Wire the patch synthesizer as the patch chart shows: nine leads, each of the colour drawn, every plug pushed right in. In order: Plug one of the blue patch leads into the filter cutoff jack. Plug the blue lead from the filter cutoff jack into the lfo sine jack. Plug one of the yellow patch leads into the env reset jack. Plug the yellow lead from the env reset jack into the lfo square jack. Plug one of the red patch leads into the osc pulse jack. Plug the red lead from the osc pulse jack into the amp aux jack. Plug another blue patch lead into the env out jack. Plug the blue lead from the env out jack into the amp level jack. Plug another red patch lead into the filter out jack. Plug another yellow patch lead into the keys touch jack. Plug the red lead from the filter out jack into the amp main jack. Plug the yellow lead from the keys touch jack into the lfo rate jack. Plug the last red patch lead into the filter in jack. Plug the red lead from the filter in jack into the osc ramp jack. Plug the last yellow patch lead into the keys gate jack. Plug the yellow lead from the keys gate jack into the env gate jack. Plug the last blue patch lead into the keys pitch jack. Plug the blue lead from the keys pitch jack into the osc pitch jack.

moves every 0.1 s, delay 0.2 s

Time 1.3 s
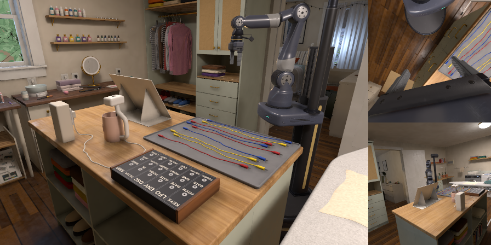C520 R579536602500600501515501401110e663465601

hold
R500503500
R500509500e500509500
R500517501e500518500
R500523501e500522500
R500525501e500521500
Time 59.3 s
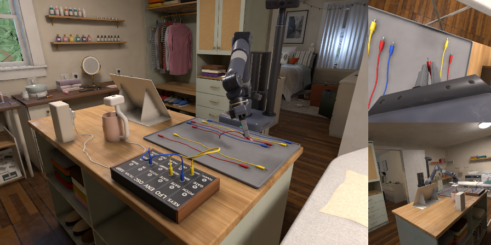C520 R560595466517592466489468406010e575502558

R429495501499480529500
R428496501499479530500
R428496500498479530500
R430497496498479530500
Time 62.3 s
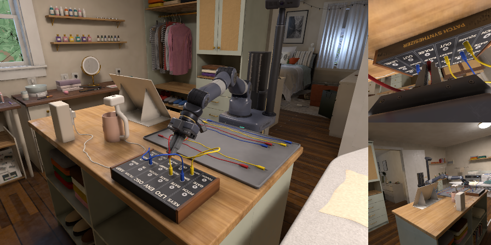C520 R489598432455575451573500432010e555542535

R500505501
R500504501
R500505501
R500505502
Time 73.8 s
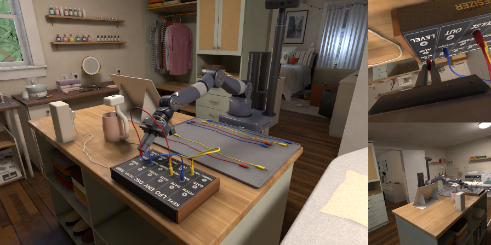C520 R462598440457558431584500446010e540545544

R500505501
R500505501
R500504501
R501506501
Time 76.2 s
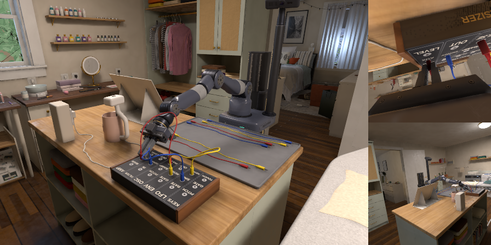C520 R462603440456558431584500446010e539546544

hold
hold
hold
R500499501500500500513
R500500501
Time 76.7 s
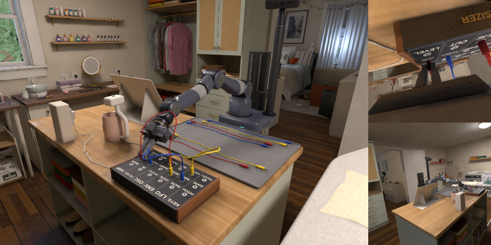C520 R462603440456558431584500446010e540546544

R501501501
hold
R501499502
R505492509502500499500
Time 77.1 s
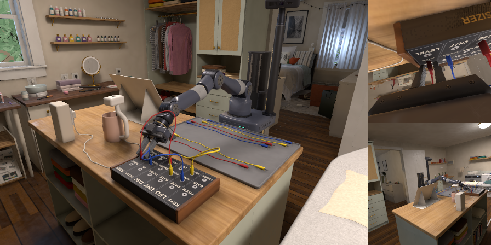C520 R462603440456558431584500446023e540546544

R511483519504500497500
R517473531505500496500
R521470541505500496500
R517470549504500497500
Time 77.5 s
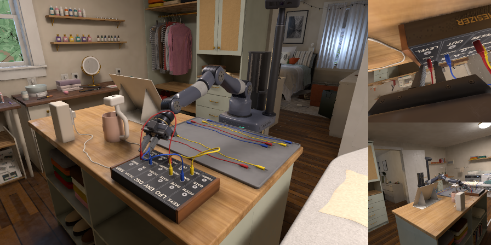C520 R465599445458562433584500446023e542533548

R511473554502501497500
R508478558502506491500
R509483557502512482500
R524491543503516476500
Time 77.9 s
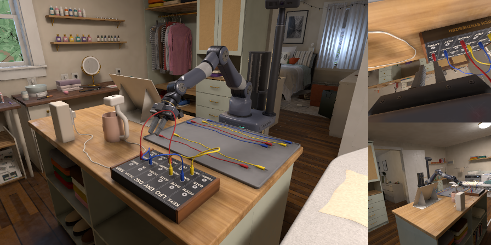C520 R471586467460566437583497445023e549511563

R545500524503518472500
R559506506503518473500
R564509497504518474500
R566510493504517475500
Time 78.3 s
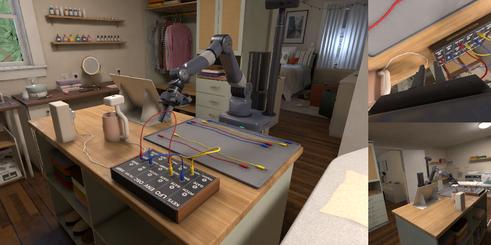C520 R485584482473580447562473427023e556502569

R566510493503516476500
R566509494503516475500
R566508497503517475500
R567508501503517475500
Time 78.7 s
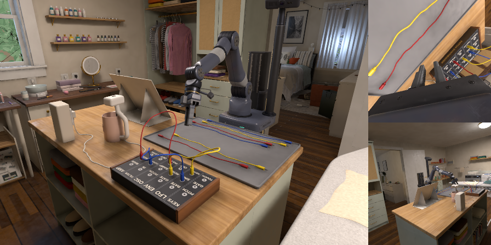C520 R513588479491589456529460413023e564499567

R566508504503517475500
R566507507503517475500
R566507508504516475500
R566507509504516475500
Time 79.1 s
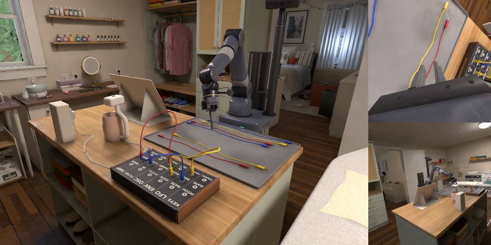C520 R542592479513590459490460409023e571496568

R566507509504517474500
R566507509503517474500
R563509508503516475500
R554518508504515476500
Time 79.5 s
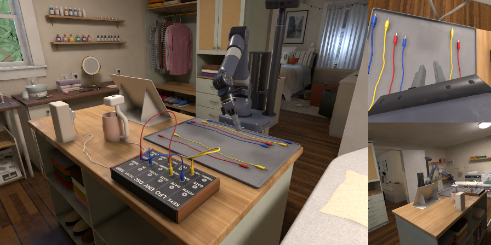C520 R570595483535584458455476414023e577494570

R543528507503514479500
R526530505502509486500
R512526503501504494500
R504516501
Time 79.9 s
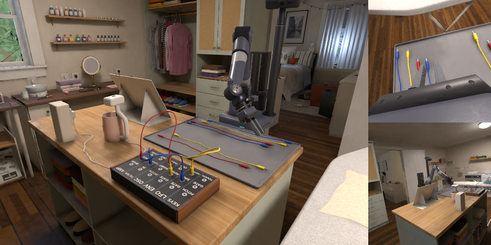C520 R592605486550572453433498426023e579497564

R501506501
hold
hold
R500499501
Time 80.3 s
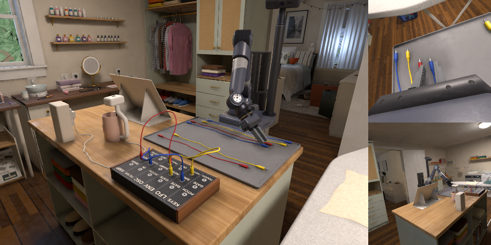C520 R594611486552571452432500427023e578499561

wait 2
R500501498
R501503496499499500500
R501504497
R500504499
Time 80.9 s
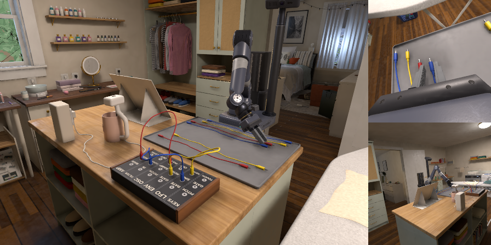C520 R594611485552571452432500426023e578500560

R500505500
R500506501
R500506501
R500504501
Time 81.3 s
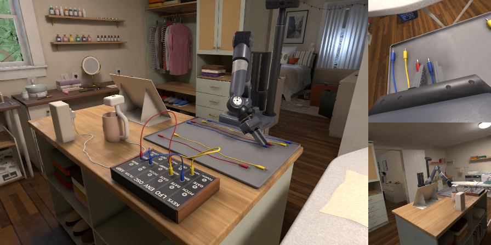C520 R594614485552571452432500426023e578501558

R500502501
hold
hold
hold
hold
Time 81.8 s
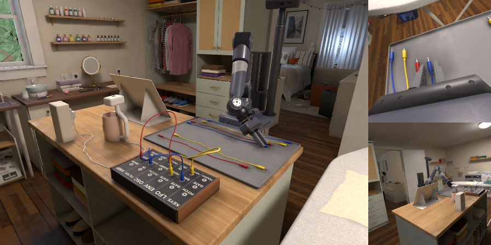C520 R594615485552570452432500426023e577502557

hold
R500502501501500500477
hold
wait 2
R499496501500500501500
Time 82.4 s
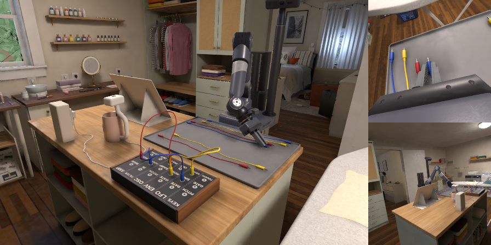C520 R594615485552570452432500426011e577502557

R496482499500498503500
R491466496499493508500
R483459492497485519500
R473461486496479528500
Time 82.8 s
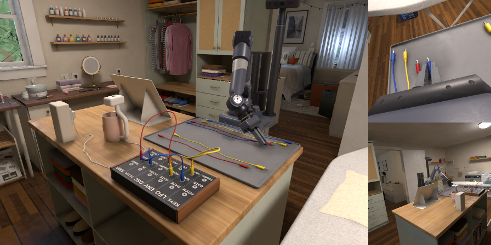C520 R592607484550573454436496423011e579498562

R462468480496477531500
R453477476496476532500
R447482473496476532500
R445484472496476533500
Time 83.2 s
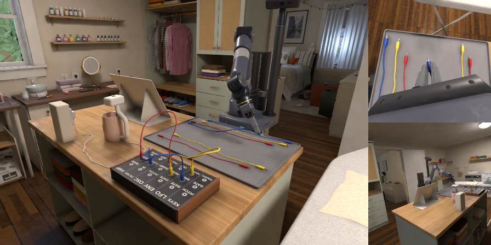C520 R577593475529588463473470408011e581495566

R444485472495476533500
R444487475495476532500
R441493481495475532500
R439502489496475533500
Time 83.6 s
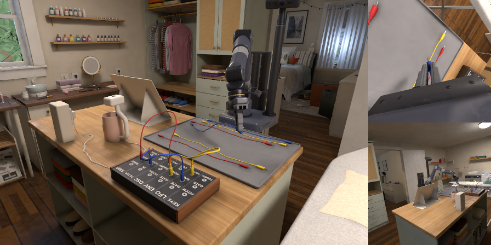C520 R553587463499593462524463410011e578500560

R439511496495476533500
R442516494495476532500
R447516481496476531500
R454515465497480527500
